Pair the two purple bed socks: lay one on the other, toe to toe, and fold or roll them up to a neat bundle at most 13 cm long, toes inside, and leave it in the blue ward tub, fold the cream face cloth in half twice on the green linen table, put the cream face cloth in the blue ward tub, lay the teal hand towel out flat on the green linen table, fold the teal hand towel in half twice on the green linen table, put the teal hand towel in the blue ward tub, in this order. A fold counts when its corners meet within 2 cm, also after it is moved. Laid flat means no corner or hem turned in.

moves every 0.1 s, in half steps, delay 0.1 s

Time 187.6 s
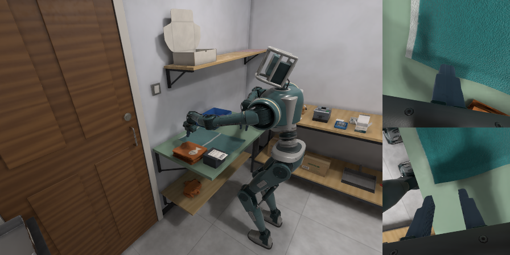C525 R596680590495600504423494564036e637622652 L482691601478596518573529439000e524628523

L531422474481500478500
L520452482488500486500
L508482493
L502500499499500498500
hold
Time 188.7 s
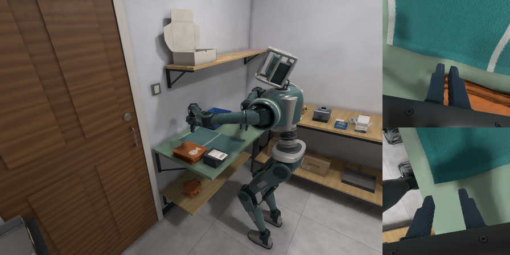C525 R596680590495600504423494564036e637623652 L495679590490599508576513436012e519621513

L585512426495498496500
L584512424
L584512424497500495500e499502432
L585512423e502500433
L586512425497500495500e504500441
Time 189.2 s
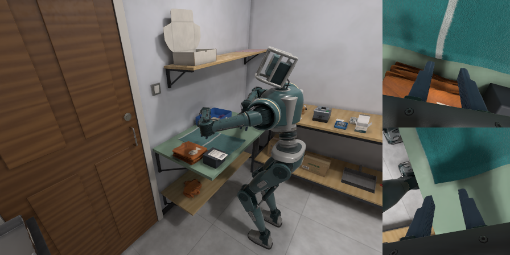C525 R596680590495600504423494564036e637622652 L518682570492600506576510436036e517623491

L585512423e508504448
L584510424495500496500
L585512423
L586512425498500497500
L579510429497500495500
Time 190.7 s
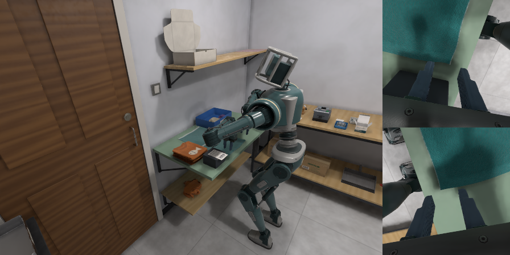C525 R597687587496600503424495565036e636627651 L555690539496600503576505435036e521628471

R503554494e500526491 L506544499
R501550497 L502544499
R500548500 L500546500
R500542500 L500542500
R502526499 L499524498
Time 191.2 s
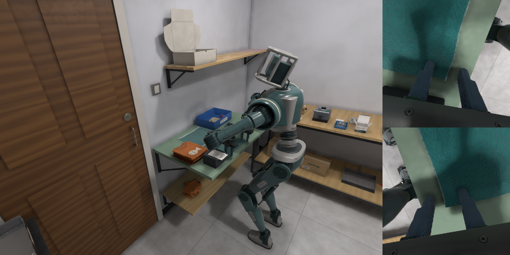C525 R598704585496600504424495565036e636635648 L557703539496600503576505435036e523634473

L499506498
hold
hold
R497506504499500498464 L495504503500500500464
R491502509 L489502509
R487500514 L487500510
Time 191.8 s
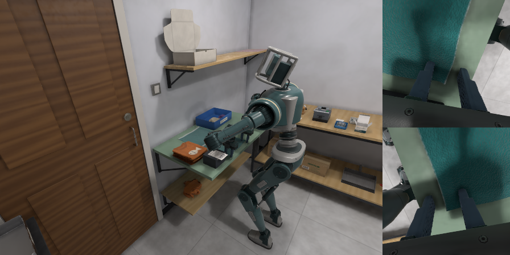C525 R597705585496600504425494565031e636636648 L557704539495600504576507435031e523635473

R488502511 L489502509
R493504508 L492504507499500498500
R497504504 L495504503
hold
hold
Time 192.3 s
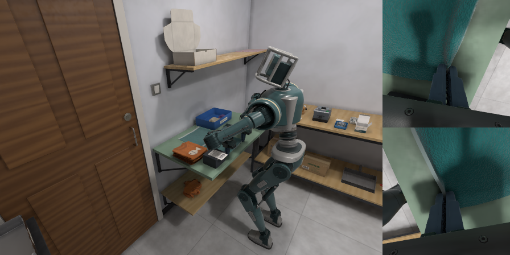C525 R595705587496600503424495565003e636635648 L555704541495600504576506435004e523634474

hold
R504470500498500497500 L502470495495500496500
R507434496494500494500 L507436492492498493500
R508418493492498490500 L511420491491498491500
R511418491492498490500 L515420490490498490500
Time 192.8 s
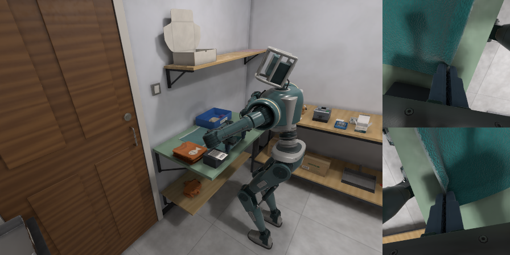C525 R596696587499600500424499565003e636632649 L556695540499600501576501435003e522632473

R515416490491500489500 L518418488490498490500
R521416488490500487500 L523416487489500488500
R528416484490498485500 L529414486488500486500
R533414482488500486500e499456507 L532412484487500484500e489460517
R535412481487500484500 L533412482487500484500
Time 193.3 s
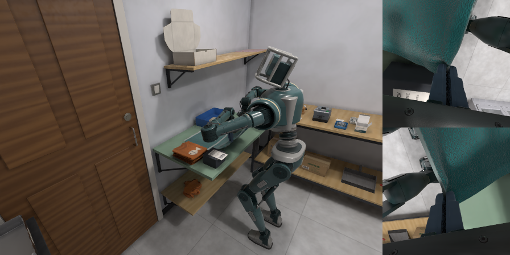C525 R601672583510599492424513564003e635621652 L562672537510599491576487436003e519623476

R535412481487500484500 L535412481487500484500
R531410478487500484500 L534410479487500484500
R529414477490500485500 L531412481490500485500
R519420485491500489500 L518418488491498489500
R502434499493500492500 L502434499493500492500
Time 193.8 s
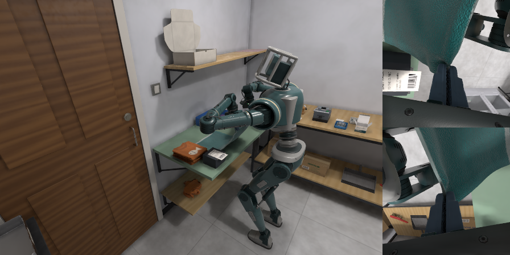C525 R609650579521596482427528562003e635610652 L570649532521596482573472438003e517612481

R471474525499500498500 L472474527499500498500e499486514
R442516548506500506500 L443516550505500504500e500490509
R430538559509500509500 L431540557508500510500e499498507
R433544560510500510500 L431546557509500511500e498508508
R436550558509500511500 L434550555509500511500
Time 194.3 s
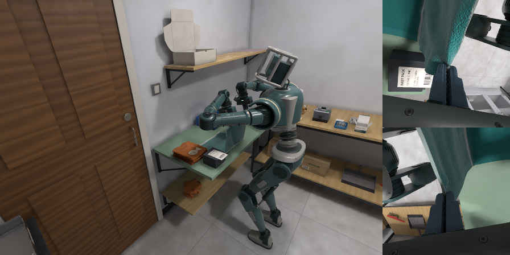C525 R598646588520597484426526562003e635608652 L558646541520597483574474438003e516608483

R437554556509500511500 L436554554509500511500
R440558552508500510500e499520498 L440560552508500510500
R443562550506500506500e493518495 L443564550507500508500
R445566549506500506500 L444568547506500506500
R449562544 L448564543505500504500
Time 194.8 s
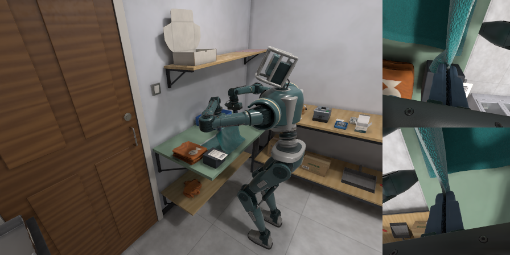C525 R581662602513599489425517564003e635614652 L542662555512599489576483437003e516614488

R469540526504500503500 L466540526
R490514508 L489514509
hold
hold
hold
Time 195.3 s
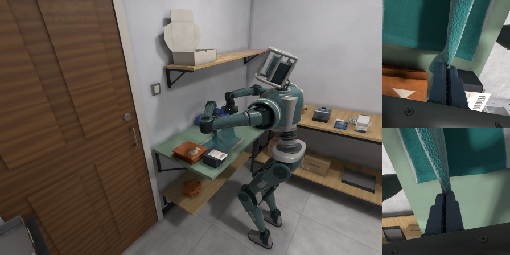C525 R576669607511599491424514564003e633618651 L536669560511599490576485437003e516618491

hold
hold
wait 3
L500500500501500502500
R492506507 L493506504
R472524520503500498500 L474524519500502500500
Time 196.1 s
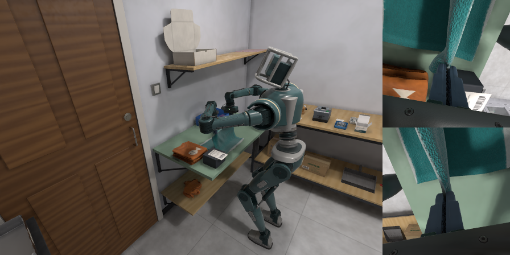C525 R575669607511599491424514564003e633618651 L536669560511599490576486437003e516618491

R453542535504500495500 L455542534499502498500
R445550542503502494500 L448548538499502498500
R447550541504502495500 L450546537
R450550537506500494500 L452546538500502500500
R451550536503500494500 L455550534499502498500
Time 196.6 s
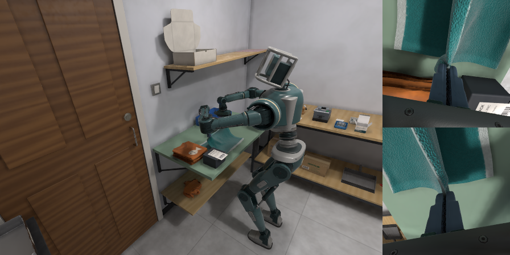C525 R564679615516599493426516565003e625622646 L525679568512599489575484436003e517622498

R458552532501500493500 L460554531498502497500
R467554527501500493500 L467552527498500497500e511516544
R472550524501500493500 L474548523495500496500e514514545
R476546523498500492500 L478544522494500494500e516514546
R478542522497500490500 L478542519494500494500e518518549
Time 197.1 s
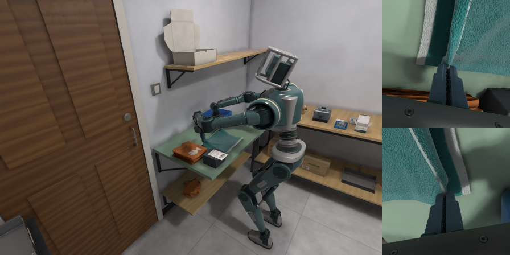C525 R553695624524597494427522565003e614627636 L514694577517597485573478436003e520627511

R484536516499500489500 L481534515494500494500
R490518508 L490518508
L497504504
L500500500
hold
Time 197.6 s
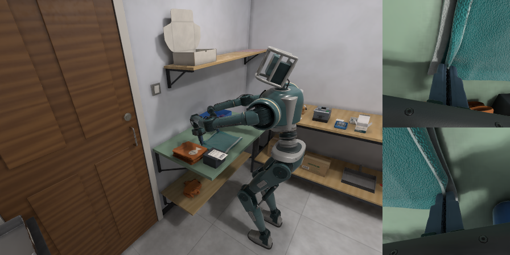C525 R549701627529595493428527564003e606630626 L511700580520596483573473437003e523630520

hold
hold
R501500502499502498521 L500500500499500498521
hold
hold
R501500497
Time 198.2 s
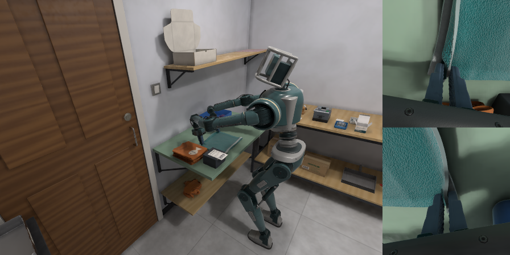C525 R549701627530595492429527565013e606630625 L511700580521596482573473437014e524630520

hold
hold
R496494505499500503500 L497494504501500502500
R488480511502500508500 L488478511504500507500
R485464518504498516500 L481464515509500511500
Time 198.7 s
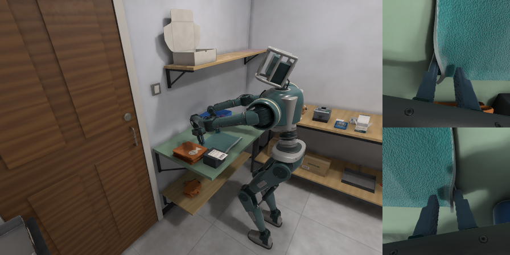C525 R549700627529595492429527565024e606630626 L511700580520596483573473437024e524630520

R492456523505498522500 L478456510512500514500
R505454525507500526500e558474568 L478456501516498516500
R524456523508498530500e580474579 L481460490519498522500
R535464517507498528500e585476572 L488468482518498520500
R523480508503498517500e551488538 L495480487510498510500
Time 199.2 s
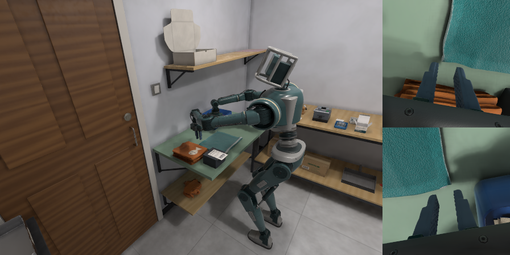C525 R549689633508600498424507565024e619624641 L505689581505600495576493435024e519624511

hold
R499500498 L498502501500500500500
L500502500
hold
hold
